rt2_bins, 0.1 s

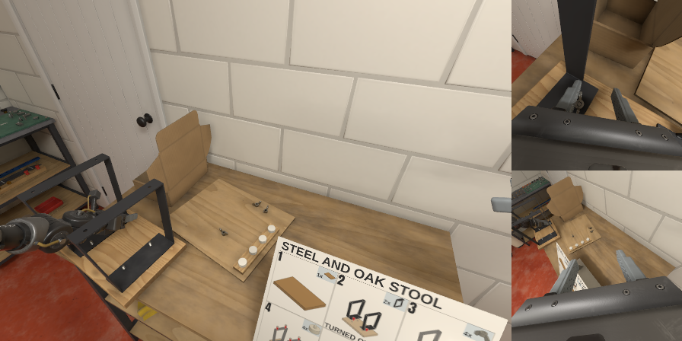R 482 -318 471, 58 58 -57, 71 -70 0, 70. L 658 588 59, 79 -2 -61, -2 -100 0, 56. Base. Camera 137 16 727, 78 14 -60, 18 -98 0

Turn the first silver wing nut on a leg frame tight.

0 128 128 128 128 128 128 93 122 121 128 128 128 128 126 128 128 128
